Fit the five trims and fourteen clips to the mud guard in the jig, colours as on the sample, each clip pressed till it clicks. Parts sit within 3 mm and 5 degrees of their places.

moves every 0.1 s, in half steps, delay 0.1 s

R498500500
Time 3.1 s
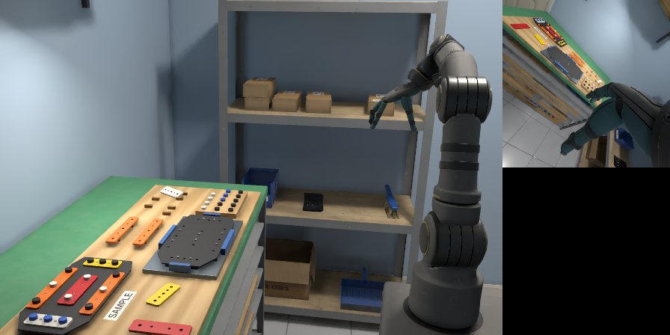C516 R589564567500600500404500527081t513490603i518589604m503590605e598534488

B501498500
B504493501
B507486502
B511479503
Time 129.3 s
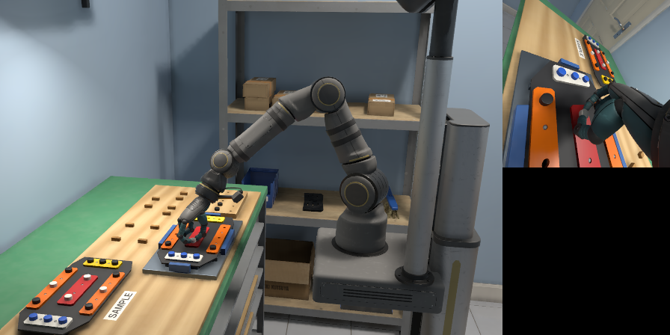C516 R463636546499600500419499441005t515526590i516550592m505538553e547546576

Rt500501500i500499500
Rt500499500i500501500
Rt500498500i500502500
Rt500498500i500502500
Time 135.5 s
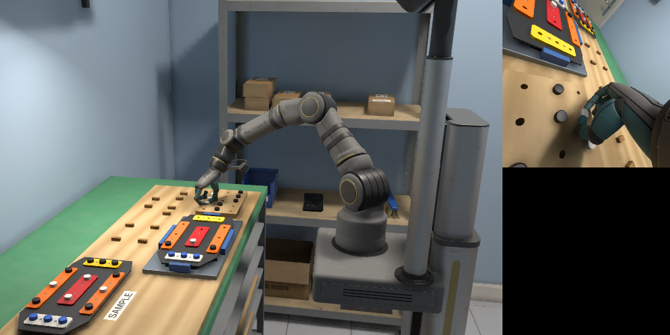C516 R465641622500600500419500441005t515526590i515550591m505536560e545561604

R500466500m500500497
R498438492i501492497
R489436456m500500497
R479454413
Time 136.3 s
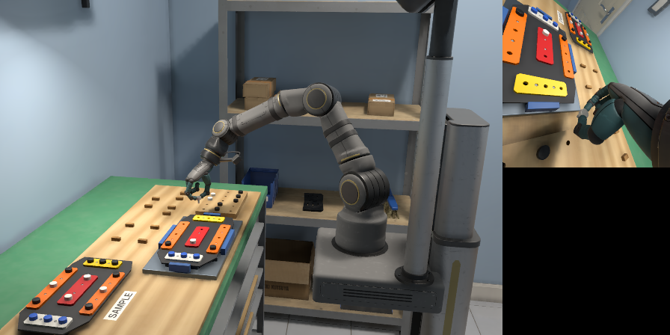C516 R460629600500600500419500442004t515526590i515550592m505537555e547553594

R472496371m500501499
R472500373
R472502377500500500500
R474506383
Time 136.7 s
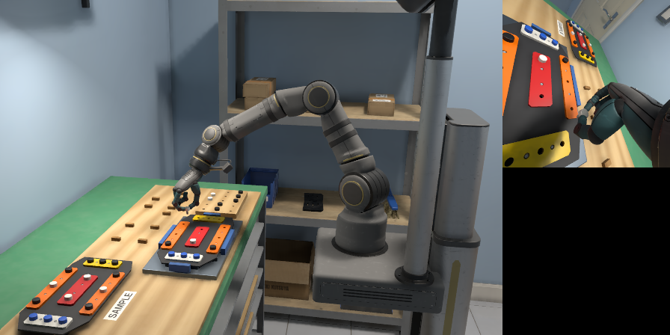C516 R454629577500600500419500441005t515526590i515550592m505537553e545550586

R479506401
R484510424
R491512456
R495514484
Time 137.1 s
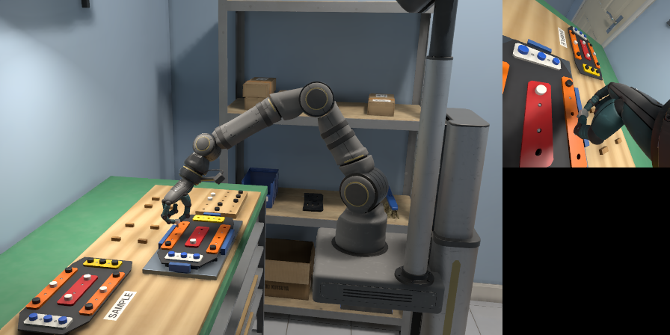C516 R450630560500600500419500441005t515526590i515550592m505537553e541550580

hold
R500504502
hold
hold
hold
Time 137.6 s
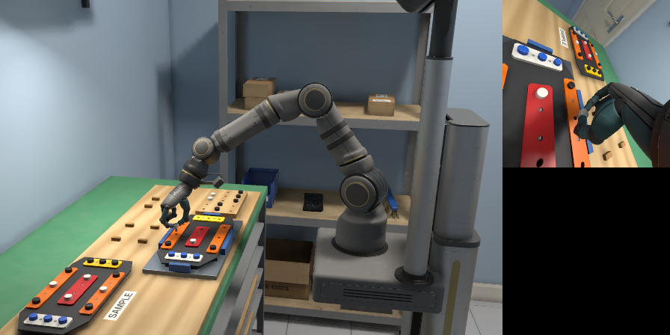C516 R450632558500600500419500441005t515526590i515550592m505537553e540551580

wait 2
R498502502
R498506502498500502500
R498510504
R500512502
R500514500
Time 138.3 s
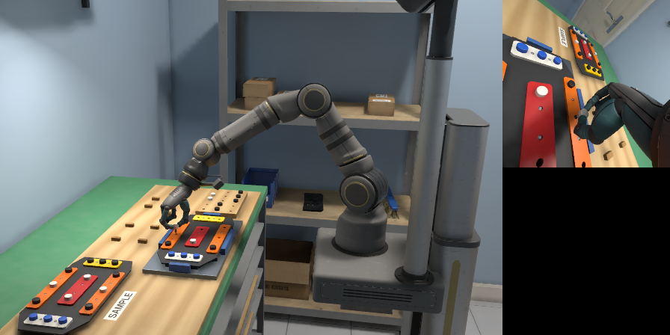C516 R450633559499600499419499442005t515526590i515550592m505537553e540551580

R500514500
R500512502
R500510502
R500508500
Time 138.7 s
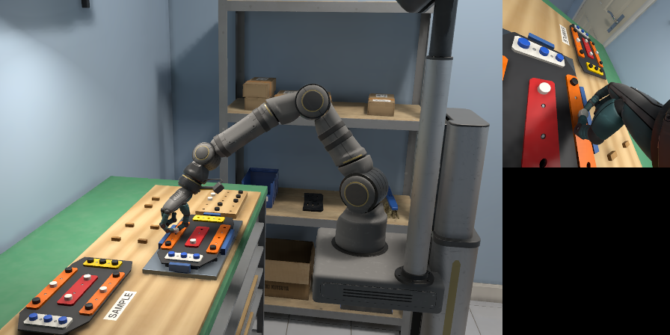C516 R450636559499600499419499441005t515526590i515550592m505537553e539552581

R500506500
hold
hold
hold
Rt501505498i501495497
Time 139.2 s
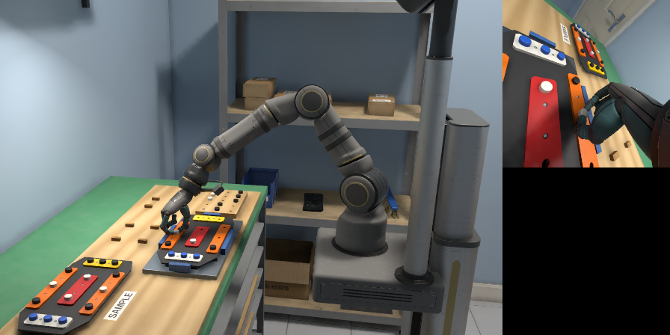C516 R450637559499600499419499441005t515526590i515550592m505537553e538552581

Rt500501500i500499500
Rt500499500i500501500
Rt500498500i500502500
Rt500498500i500502500
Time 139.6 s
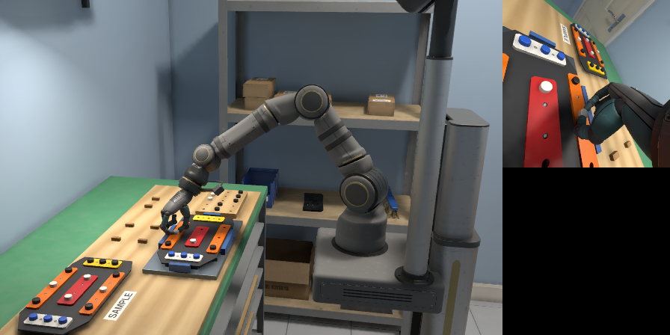C516 R450637559499600499419499441006t515525591i515550592m505537553e538552581

Rt500497500i500503500
hold
Rt499500500i500503500m500499504
R500496502t500501500m500500505
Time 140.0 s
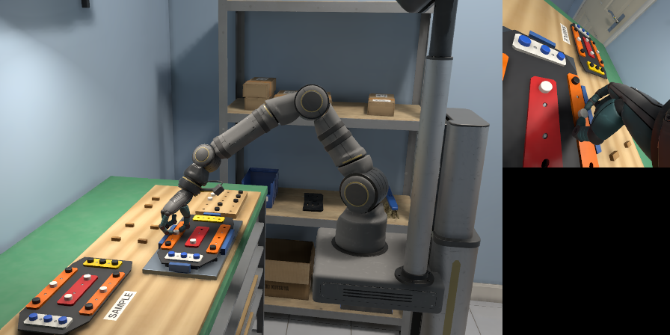C516 R450637559499600499419499441010t515522591i515553592m505537553e538552581

R500488502i500501499m500500505
R500482500t500504500i500494499m500500506
R502486500t500505500i500494500
R500492500
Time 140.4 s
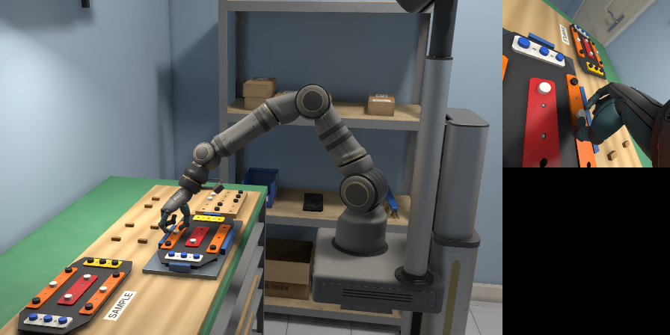C516 R450635559499600499419499442009t515524591i515554592m505537559e539552581

R500498502t500503500i501495500
R500502502i501494500
Rt500502500
R500504500t500503500i500496499
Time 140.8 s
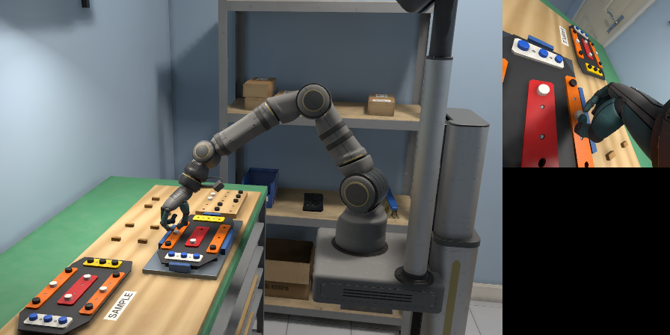C516 R450634559499600499419499441000t515529591i516547592m505537562e539552581

R500508500t500504500i500497499
R500514500t500504500
R500518500t500504500
R500522500t500504500
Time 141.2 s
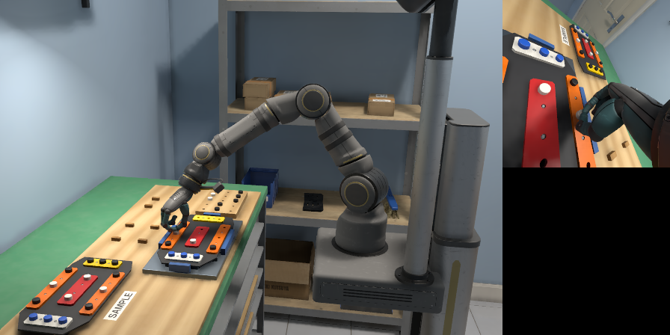C516 R450635559499600499419499442000t515532590i516542591m505537562e539552581

R500526502
R500528502
hold
R500526500
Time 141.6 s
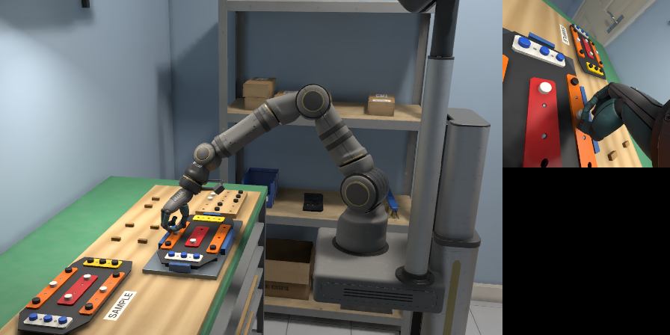C516 R450636559498600499419498442000t514534589i516543590m505537562e538552582

hold
Rt501498501i500502502
Rt501501500i500499500m500500499
R500518500
R502496500t500498501i499504502
R502480508t500493503i498510503m500500501
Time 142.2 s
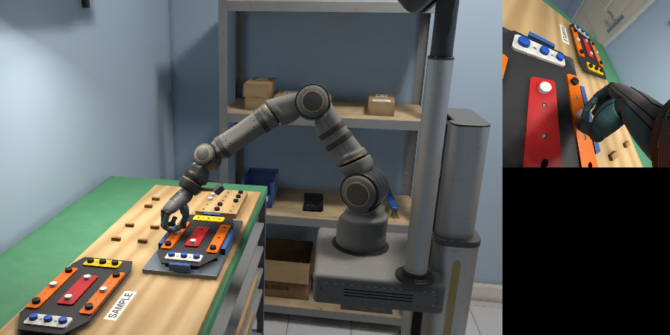C516 R450636559498600499419498442000t514534588i516543589m505537562e538552582

R505474526t500490502i498512502
R512472552i499509501
R517480580
R521484599
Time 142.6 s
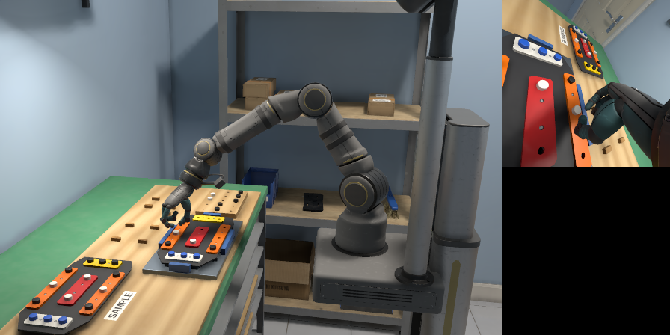C516 R451632563499600499419499441007t514525590i515554591m505537562e541551582

R524488611
R524492615
R526496617
R524500617
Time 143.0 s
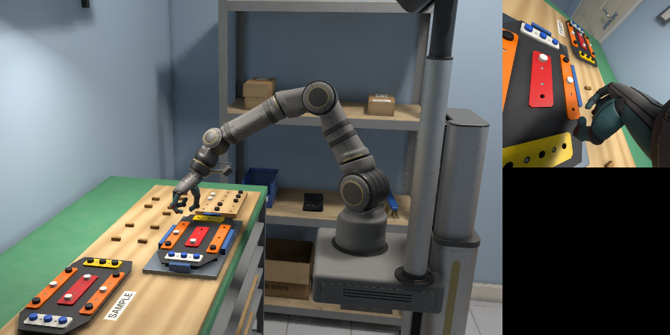C516 R455630582499600499419499442010t514524590i515555591m505537562e545551588

R526502617502500498500
R524504617
R526506617
R526510617
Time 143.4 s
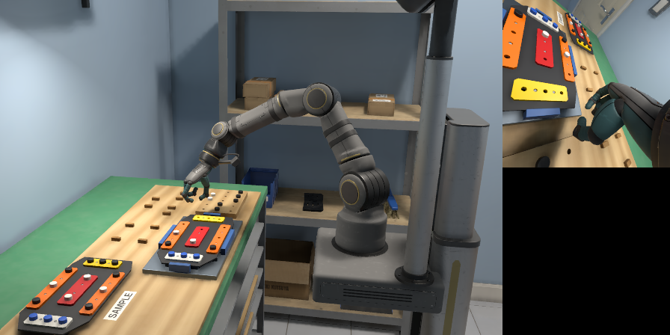C516 R460630603499600500419499441010t514524590i515555591m505537562e547553595

R524514613
R521516603
R519520585
R514520564
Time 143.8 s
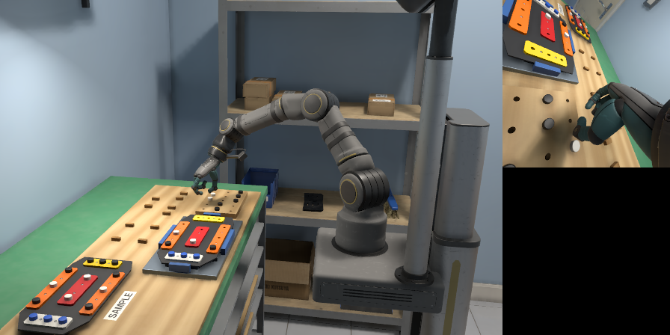C516 R465632624500600500419500441010t514524590i515555591m505537562e547559603

R507520534
R502516514
hold
hold
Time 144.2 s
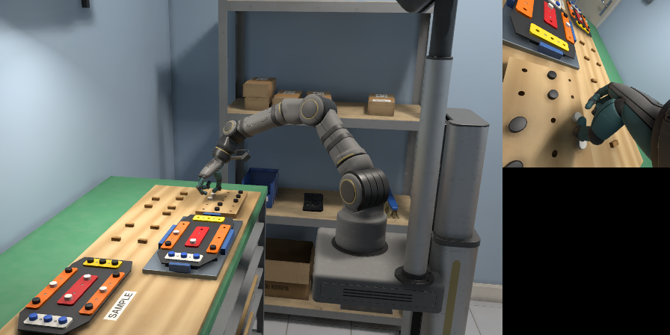C516 R466636632500600500419500441010t514524590i515555591m505537562e546563607

hold
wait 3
R498500498
hold
R500500498
